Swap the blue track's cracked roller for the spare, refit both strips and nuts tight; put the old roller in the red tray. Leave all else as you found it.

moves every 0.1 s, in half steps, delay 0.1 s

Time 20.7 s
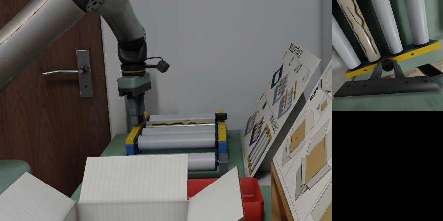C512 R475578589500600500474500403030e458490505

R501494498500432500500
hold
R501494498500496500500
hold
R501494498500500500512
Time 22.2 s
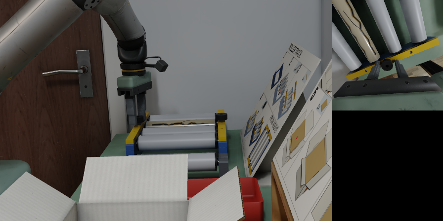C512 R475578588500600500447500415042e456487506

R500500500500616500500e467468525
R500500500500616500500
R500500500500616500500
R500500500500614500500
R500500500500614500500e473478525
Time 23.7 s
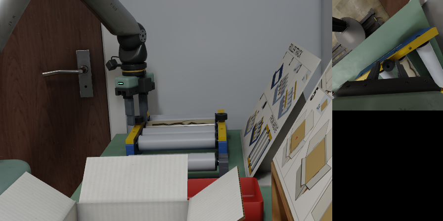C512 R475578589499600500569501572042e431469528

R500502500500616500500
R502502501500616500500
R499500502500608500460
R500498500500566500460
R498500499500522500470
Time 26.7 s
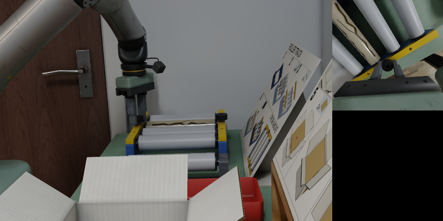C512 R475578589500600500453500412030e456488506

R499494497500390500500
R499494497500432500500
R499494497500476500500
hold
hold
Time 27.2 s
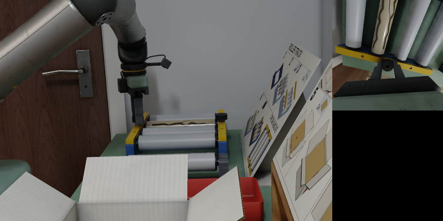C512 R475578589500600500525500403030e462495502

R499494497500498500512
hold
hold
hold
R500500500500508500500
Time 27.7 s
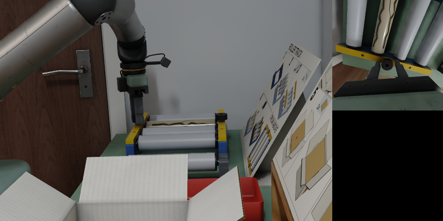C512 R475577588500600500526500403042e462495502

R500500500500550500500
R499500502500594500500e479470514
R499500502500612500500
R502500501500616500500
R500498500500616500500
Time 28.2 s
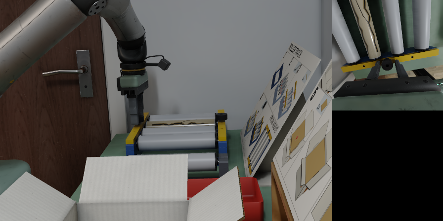C512 R475578588500600500467500406042e458489505

R500500500500616500500e468466521
R500500500500616500500
R500500500500616500500
R500500500500614500500
R500500500500614500500e471476524
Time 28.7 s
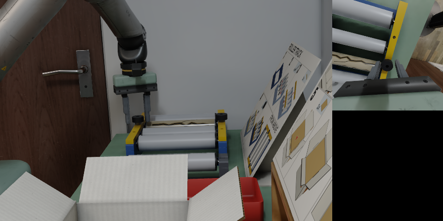C512 R475577588500600500401500489042e448479512

R500500500500616500500
R500500500500616500500
R500500500500616500500
R500500500500614500500
R500500500500614500500e476488522
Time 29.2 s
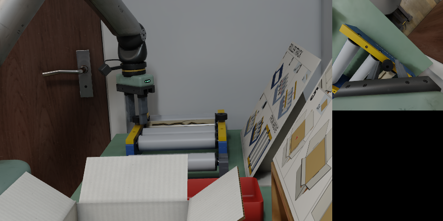C512 R475578588500600500446500584042e439472520

R500500500500616500500
R500500500500616500500
R499500502500616500500
R500500500500616500500
R503500499500614500500
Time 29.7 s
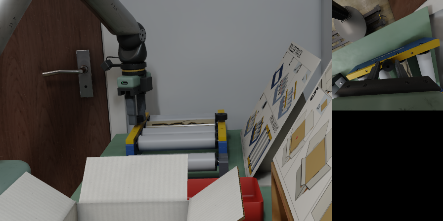C512 R475578589500600500552500585042e432469527

R500500500500614500500e482494517
R500502500500616500500
R500500500500616500500
R500500500501608498460
R500500500501566498460
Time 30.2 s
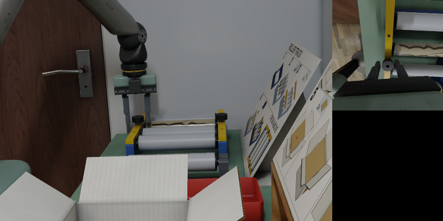C512 R475578589499600500600501491042e426468533

R498500499500522500490
R498500499500502500490
R498500499500490500490
R498500499500450500500
R498500499498406499500e521504481
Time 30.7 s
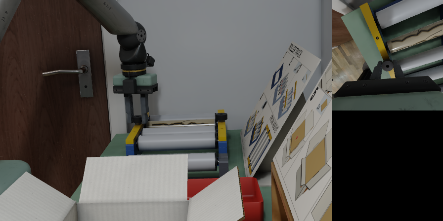C512 R475578589500600501593500464030e424467534

R498500499498386499500
R498500499500382500500
R498500499500380500500
R498500499500380500500
R498498499500382500500
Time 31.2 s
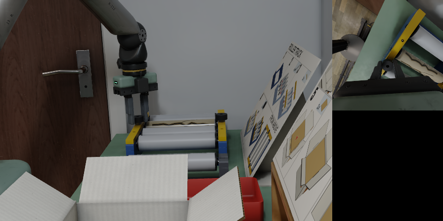C512 R475578589500600500580500560030e430468529

R498498499500382500500e527510473
R498498499500382500500
R498498499500382500500
R498498499500382500500
R499498497500382500500e531518468
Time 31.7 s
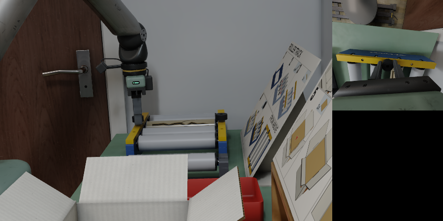C512 R475578589500600500481500598030e436471522

R499498497500382500500
R499498497500382500500
R499496497500382500500
R499496497500382500500e536528467
R499496497500382500500
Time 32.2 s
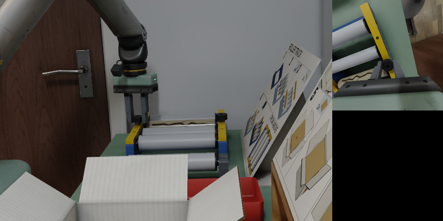C512 R475578589500600500403500526030e445476515

R499496497500382500500
R499496497500382500500
R499496497500382500500e537538470
R499496497500380500500
R499496497500382500500
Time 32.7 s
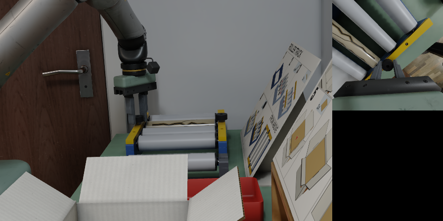C512 R475578589500600500434500425030e455486507

R499494497500382500500e531542476
R499494497500390500500
R501494498500432500500
R501494498500476500500
hold
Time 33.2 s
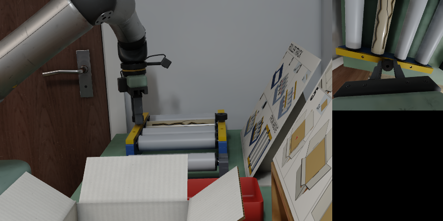C512 R475578589500600500524500403030e462495502

hold
R501494498500500500512
hold
R500498500500508500500
R500502500500548500500
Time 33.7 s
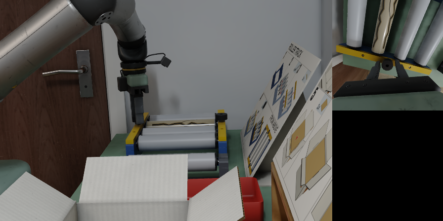C512 R475577588500600500526500403042e462495502

R500500500500592500500e479470512
R500498500500612500500
R500500500500616500500
R499500502500616500500e467462523
R500500500500616500500
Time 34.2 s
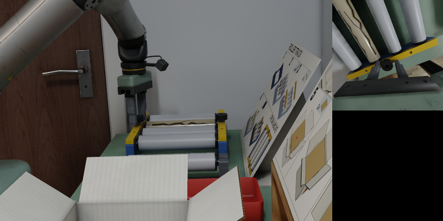C512 R475577588500600500447500415042e456487506

R500500500500616500500
R500500500500616500500e467470525
R500500500500616500500
R500500500500616500500
R500500500500614500500e471476526
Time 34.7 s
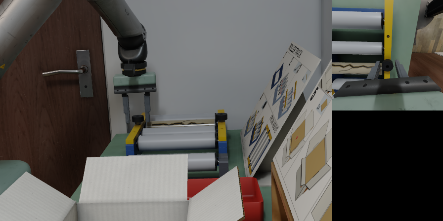C512 R475577588500600500401500511042e446478513

R500500500500614500500
R500500500500616500500
R498500499500616500500
R501500498500616500500e476488522
R500500500500616500500
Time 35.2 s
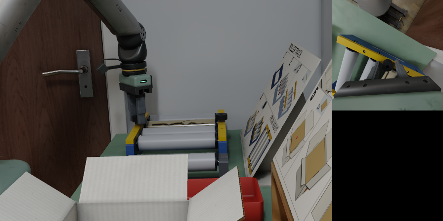C512 R475577588500600500466500594042e437471521

R499500502500614500500
R499500502500616500500
R500500500500616500500
R501500498500614500500
R500500500500614500500
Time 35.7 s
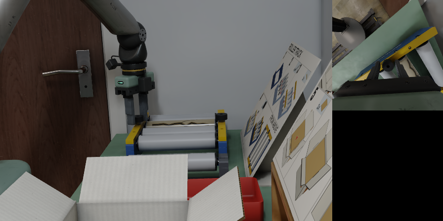C512 R475578588500600500570500572042e430469528

R500502500500616500500e484496518
R500500500501616498500
R501500498501608498460
R499500502500566500460
R500500500500522500467
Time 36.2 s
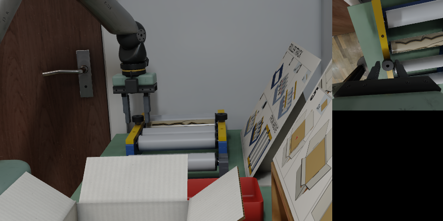C512 R475578588500600500596500472033e425467534

R500500500500502500500
R500500500500490500500
R500500500500450500500
R500500500500406500500
R500500500500388500500e524506476
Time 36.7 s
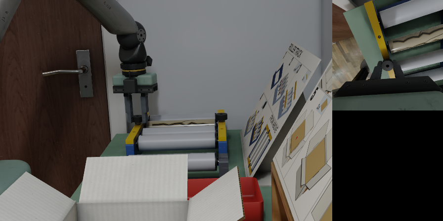C512 R475578588500600500598500478030e425467533

R499500502500384500500
R497500501500384500500
R497500501500384500500
R497498501500384500500
R496498499500384500500e525510474
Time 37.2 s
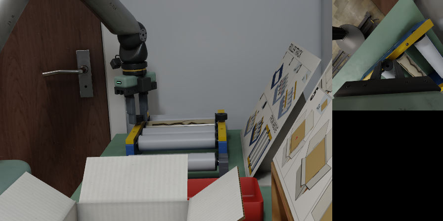C512 R476578588500600500564500577030e431469527

R496498499500384500500
R496498499500384500500
R496498499500384500500
R496498499500384500500e531516470
R497498497500384500500
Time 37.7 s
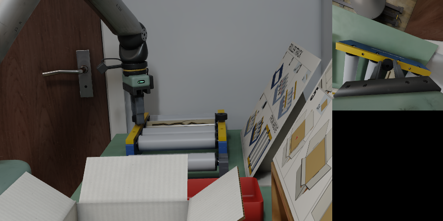C512 R476577589500600500459500591030e438472521

R497498497500384500500
R497498497500384500500
R497496497500384500500e533526469
R497496495500384500500
R499496496500384500500
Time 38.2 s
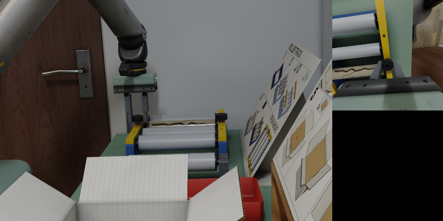C512 R475577589500600500400500503030e447478513

R499496496500384500500e534534471
R499496496500384500500
R499496496500384500500
R501496496500386500500e533542475
R501496498500386500500
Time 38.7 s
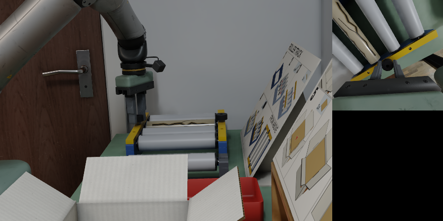C512 R475577589500600500454500411030e456487506

R501494498500392500500
R501494498500434500500
R501494498500478500500
hold
hold
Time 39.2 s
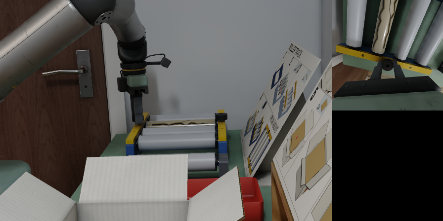C512 R475577589500600500526500403030e462495502

R501494498500500500512
hold
R500500500500510500500e503502499
R499502502500550500500e492488506
R500502500500594500500
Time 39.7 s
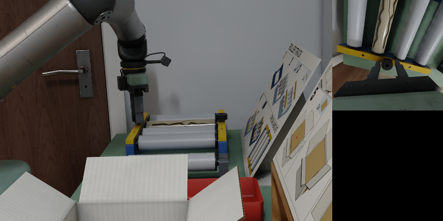C512 R475576588500600500523500403042e462495502

R500500500500612500500
R500500500500614500500e471460520
R500500500500616500500
R500500500500616500500
R498500499500616500500e467468525
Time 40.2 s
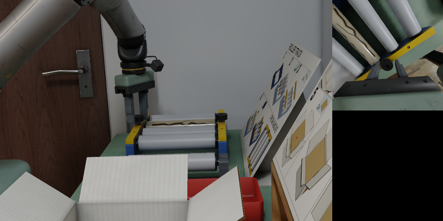C512 R475577588500600500430500429042e454485507

R500500500500616500500
R500500500500616500500
R500500500500616500500
R500500500500614500500
R500500500500614500500e473482525
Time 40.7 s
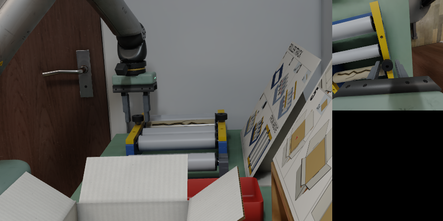C512 R475577588500600500405500533042e444476515

R500500500500616500500
R501500498500616500500
R499500502502616501500
R500500500502614501500
R500500500500614500500e479490521
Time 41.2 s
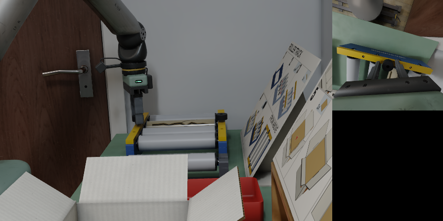C512 R475577588500600500488500599042e436471523

R500500500500616500500
R500500500500616500500
R500500500500614500500
R500500500500616500500
R500500500500616500500
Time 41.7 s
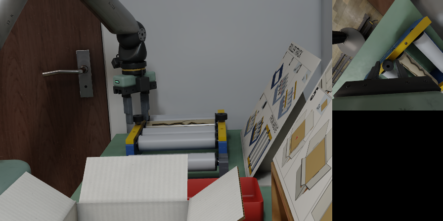C512 R475577588500600500583500555042e429468529

R500500500500616500500
R500502500500606500460e487498515
R500500500500566500460
R500500500500522500464
hold
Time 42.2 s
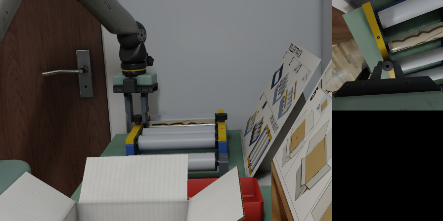C512 R475577588500600500593500464030e425467534

R500500500500492500500
R500500500500450500500
R500498500500406500500
R500498500500388500500
R498498499500384500500
